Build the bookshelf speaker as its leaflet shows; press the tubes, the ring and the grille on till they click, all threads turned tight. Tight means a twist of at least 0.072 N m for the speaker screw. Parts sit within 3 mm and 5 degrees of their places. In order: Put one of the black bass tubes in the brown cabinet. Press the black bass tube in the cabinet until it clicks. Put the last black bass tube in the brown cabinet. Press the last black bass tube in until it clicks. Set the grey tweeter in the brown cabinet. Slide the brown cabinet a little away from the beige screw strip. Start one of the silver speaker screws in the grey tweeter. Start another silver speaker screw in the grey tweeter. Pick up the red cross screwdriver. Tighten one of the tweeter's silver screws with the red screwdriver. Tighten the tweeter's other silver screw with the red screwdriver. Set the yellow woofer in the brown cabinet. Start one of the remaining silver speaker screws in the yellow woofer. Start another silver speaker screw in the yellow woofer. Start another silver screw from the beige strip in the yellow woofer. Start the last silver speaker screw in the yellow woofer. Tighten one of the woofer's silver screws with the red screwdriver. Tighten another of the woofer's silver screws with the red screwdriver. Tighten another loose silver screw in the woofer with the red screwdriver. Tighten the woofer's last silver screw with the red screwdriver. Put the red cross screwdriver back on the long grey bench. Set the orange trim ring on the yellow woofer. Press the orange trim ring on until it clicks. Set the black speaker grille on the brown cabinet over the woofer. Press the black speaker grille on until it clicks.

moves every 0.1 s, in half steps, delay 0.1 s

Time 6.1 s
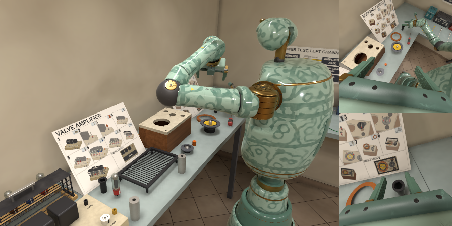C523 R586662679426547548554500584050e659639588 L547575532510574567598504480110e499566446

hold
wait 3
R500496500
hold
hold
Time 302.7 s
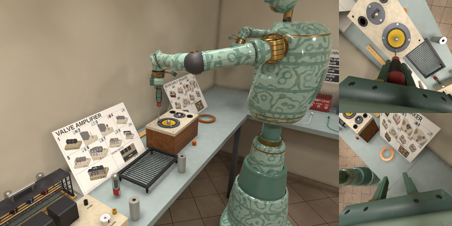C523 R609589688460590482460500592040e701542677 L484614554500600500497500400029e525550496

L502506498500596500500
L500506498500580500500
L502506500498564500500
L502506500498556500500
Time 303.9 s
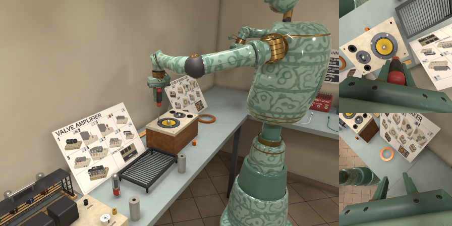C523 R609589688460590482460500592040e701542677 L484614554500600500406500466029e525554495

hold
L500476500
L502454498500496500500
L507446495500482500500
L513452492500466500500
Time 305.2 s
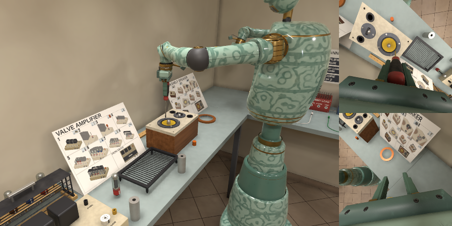C523 R609589688460590482460500592040e701542677 L495603548500600500492500400029e527543483

L528514486500420500500
L522524488500438500500
L513532494500460500500
L506534497500480500500
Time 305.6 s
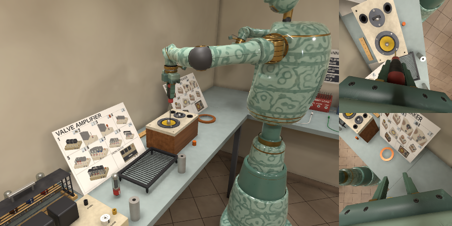C523 R609589688460590482460500592040e701542677 L500606544500600500549500413029e528542478

L504522497
hold
L500500500
hold
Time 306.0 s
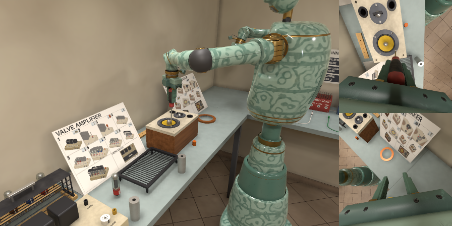C523 R609589688460590482460500592040e701542677 L501611544500600500557500418029e528544478

hold
L500502498
L502506498
L502506498
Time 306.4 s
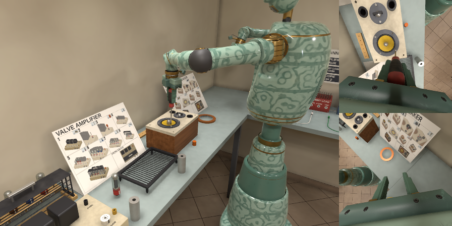C523 R609589688460590482460500592040e701542677 L501611544500600500556500417029e528544478

L500506500
L500506500
L500504500
L500504500
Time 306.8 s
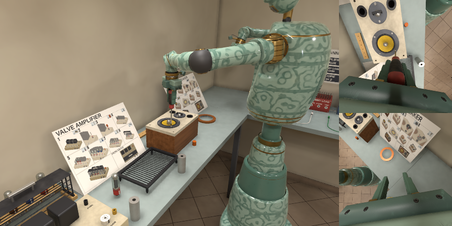C523 R609589688460590482460500592040e701542677 L501613544500600500556500417029e528545478

L500504500
L500500500500500500500
hold
hold
hold
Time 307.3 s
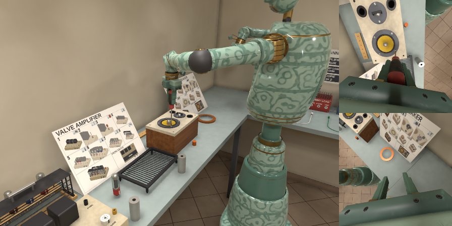C523 R609589688460590482460500592040e701542677 L501613544500600500556500417029e528545478

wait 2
L498500498
L497502496502504500500
L502502498500534502500
L500502498500570502500
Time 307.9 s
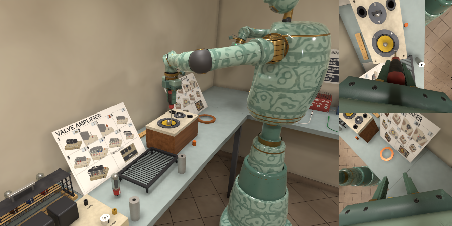C523 R609589688460590482460500592040e701542677 L501613544501600500555500417029e528545478

L498502502498598500500
L498502502498612500500
L502502498500616502500
L502500498500618502500
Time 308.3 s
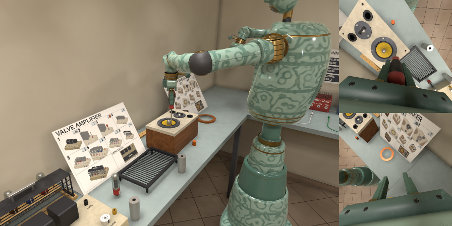C523 R609589688460590482460500592040e701542677 L501613544501600500492500400029e528547478

L502500500498618502500
L500500500498618500500
L500500500498618500500
L500500500498618500500
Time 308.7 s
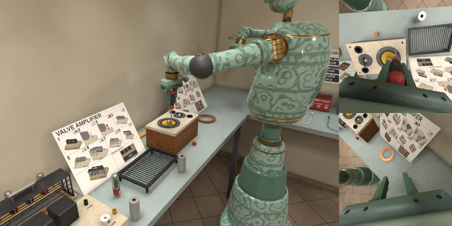C523 R609589688460590482460500592040e701542677 L501613544500600500417500444029e529550478

L502500498500618502500
L502500498500618502500
L500500500498618500500
L498500498498618500500
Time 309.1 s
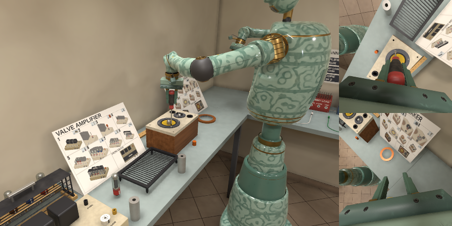C523 R609589688460590482460500592040e701542677 L501613543500600501404500528029e530553477

L502500498498620502500
L500500500498618502500
L500500498498618502500
L498500500498620500500
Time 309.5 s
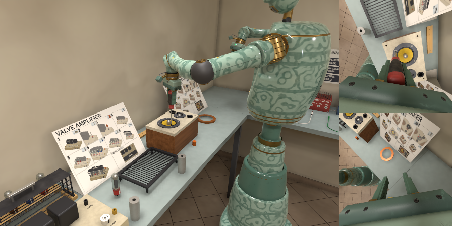C523 R609589688460590482460500592040e701542677 L501613544500600500462500592029e530555478

L500500500498620502500
L500500498500618502500
L500500498500616502500e503506495
L500500498500614502500
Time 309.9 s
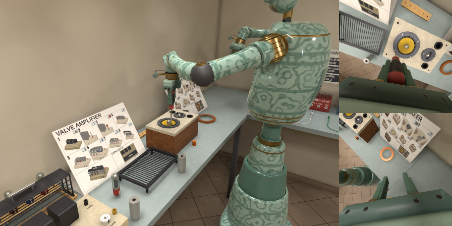C523 R609589688460590482460500592040e701542677 L501613544500600500548500588029e531558478

L500500500498594502500
L498500500498568500500
L498494498500536500500
L500488498500504502500
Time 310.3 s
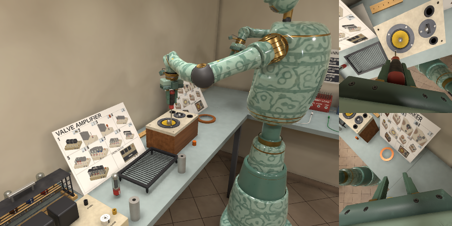C523 R609589688460590482460500592040e701542677 L501613544500600500593500536029e531559478

L500488500500460502500
L502494502500418500500
L500500498502394498500
L500500498502386500500
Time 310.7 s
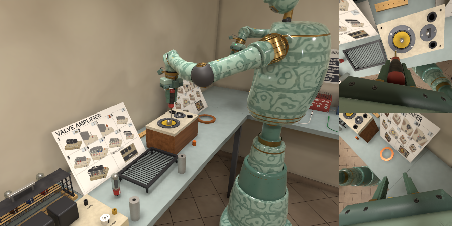C523 R609589688460590482460500592040e701542677 L501612544500600500581500559029e531558478

L502498500500384500500
L502498500500384500500
L502498500502382500500
L502498500502382500500
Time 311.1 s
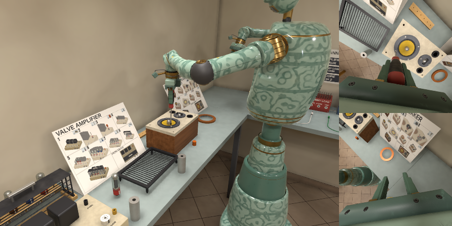C523 R609589688460590482460500592040e701542677 L501612543500600500507500600029e530555477

L500500502500382498500
L500498502500382498500
L502498498502382500500
L500498498502384500500
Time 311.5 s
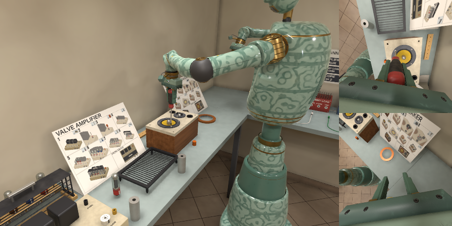C523 R609589688460590482460500592040e701542677 L501612544500600500427500568029e530553478

L498500500500382498500
L498498502500382498500
L502498500502382500500
L502498498502380500500
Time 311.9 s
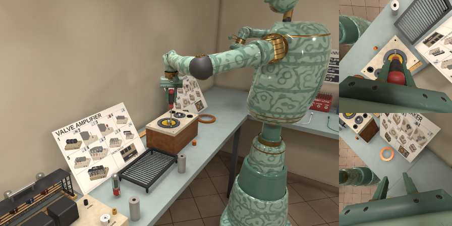C523 R609589688460590482460500592040e701542677 L501612544500600500401500487029e529550478

L502498500500382500500
L502498500500382500500
L502500498502382500500
L500498500502384500500e498482500
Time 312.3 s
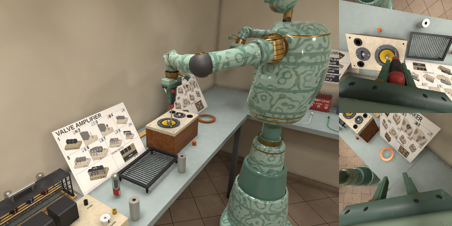C523 R609589688460590482460500592040e701542677 L501612544500600500448500415029e529548478

L498498498502396498500
L502498498502412500500
L500500500500448500500
L500500500500482500500
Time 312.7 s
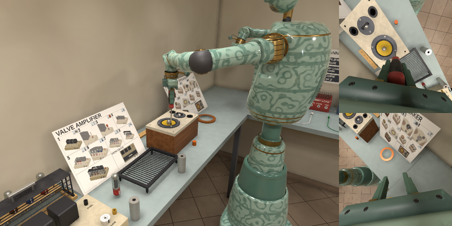C523 R609589688460590482460500592040e701541677 L501612543500600501523501403029e529545477

hold
hold
L502504500
L502510500500508500500
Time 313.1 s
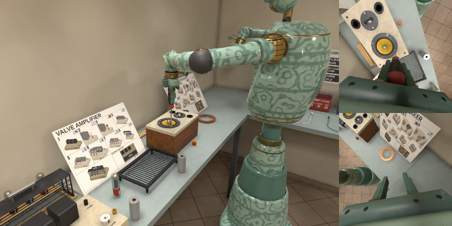C523 R609589688460590482460500592040e701542677 L501612543500600500531500405029e529545478

L502508502498542500500
L500504500498580500500
L500502498500604500500
L500502498500614500500
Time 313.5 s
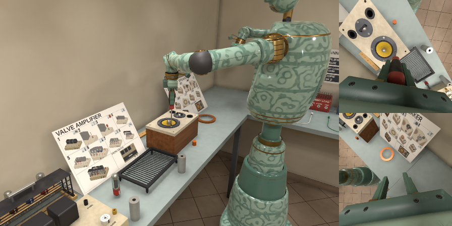C523 R609589688460590482460500592040e701541677 L501613544500600500500500400029e529547478

L500502500498618500500
L500502500498618500500
L504502499498618502500
L502502498500618502500
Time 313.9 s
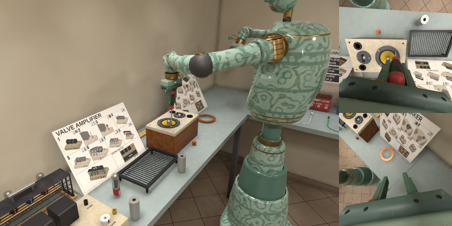C523 R609589688460590482460500592040e701542677 L501613544500600500424500435029e529549478

L499502496500620500500
L500502498498618500500
L500502500498618500500
L500502500498618500500
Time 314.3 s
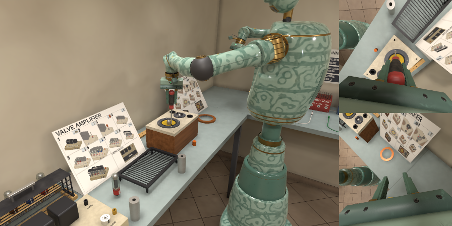C523 R609589688460590482460500592040e701542677 L501613544500600501402500519029e530552477

L502502500498618502500
L502502500498618502500
L500502500498618500500
L500502498498618500500e502506498
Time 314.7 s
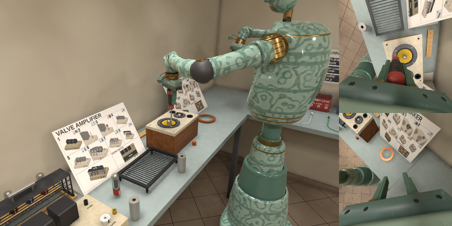C523 R609589688460590482460500592040e701542677 L501613544500600500453500588029e530554478

L497502496500618500500
L498502498500618500500
L500502500498620502500
L500502500498616502500
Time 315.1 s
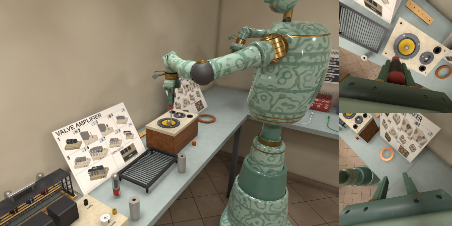C523 R609589688460590482460500592040e701542677 L501613543501600500538499592029e530556478

L500502498500604502500
L500500498500588502500
L502494498500552502500
L498488498500512500500
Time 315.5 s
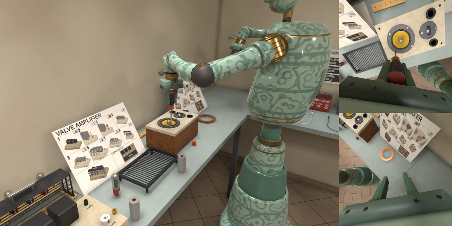C523 R609589688460590482460500592040e701542677 L501613543500600500592500539029e531559478

L500490498500460500500
L502496500500418500500
L500498502500394500500
L502498500502386500500
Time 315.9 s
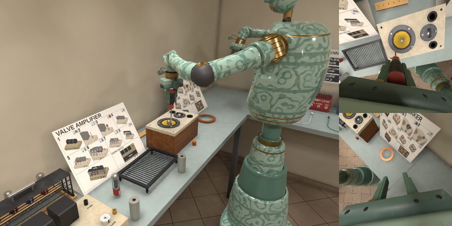C523 R609589688460590482460500592040e701542677 L501612543500600500581500559029e531557477

L502498498502384500500
L502498502500384500500
L500498502500384498500
L500498498502382498500
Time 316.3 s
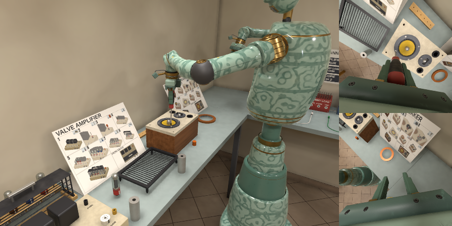C523 R609589688460590482460500592040e701542677 L501612543500600500507500600029e530555477

L500498498502382500500
L502500500500382500500
L502500502500382500500
L502498502500382500500
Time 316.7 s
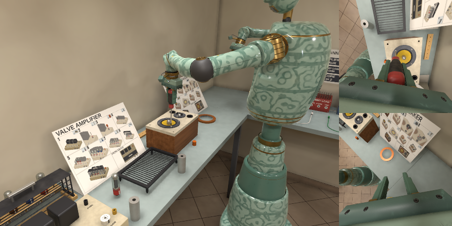C523 R609589688460590482460500592040e701542677 L501612543500600500427500569029e530552477

L500498500502382500500
L498498498502380498500
L498498498502382498500e496482503
L502498502500382500500
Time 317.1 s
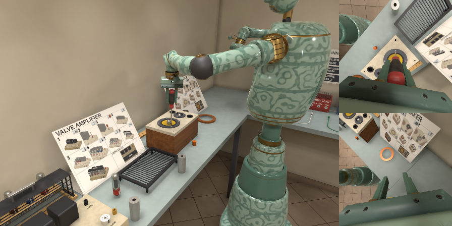C523 R609589688460590482460500592040e701542677 L501612544500600500401500487029e529550477

L502498502500382500500
L502498500502382500500
L500500498502380500500
L499500496502384500500
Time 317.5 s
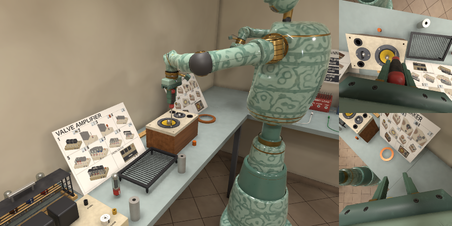C523 R609589688460590482460500592040e701542677 L501612544500600500448500415029e529547478

L502498498502394500500
L500498502500414500500
L498498502500450498500
L500498500500482500500
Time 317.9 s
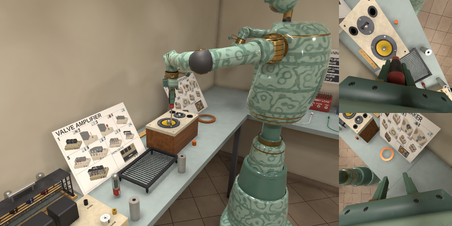C523 R609589688460590482460500592040e701542677 L501612543500600500523500403029e528545478

hold
hold
L502506500
L502512500500506500500
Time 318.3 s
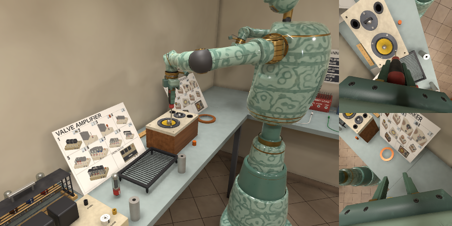C523 R609589688460590482460500592040e701542677 L501612544500600500531500405029e528545478

L500508500500542500500
L500502498500582500500
L500502498500604500500
L500502500498614500500
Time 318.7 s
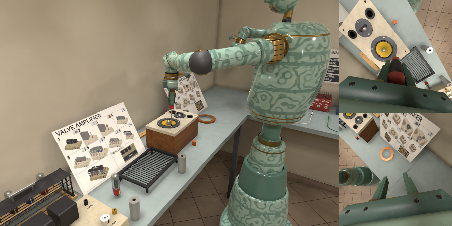C523 R609589688460590482460500592040e701542677 L501613544500600500500500400029e529546478

L500502500498618500500
L500502500498618500500
L500502498500618500500
L503502495500618502500e502506498
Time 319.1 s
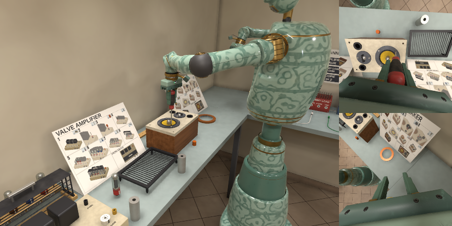C523 R609589688460590482460500592040e701542677 L501613544500600500424500436029e529549478

L504502499498620502500
L500502500498620500500
L500502498498618500500
L500502500498616500500
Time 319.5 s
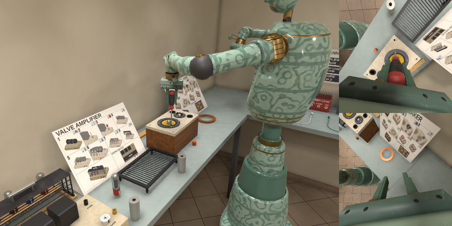C523 R609589688460590482460500592040e701542677 L501613544500600500402500519029e529551478

L500502500498618500500
L500502500498618500500
L501502496500618502500
L501502496500618502500
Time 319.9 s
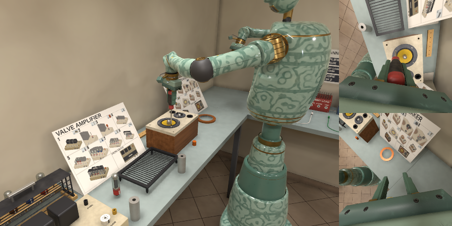C523 R609589688460590482460500592040e701542677 L501613544500600500453500588029e530553478

L500502498498618500500
L498502498498618500500
L498502500498618500500
L500502500498616502500
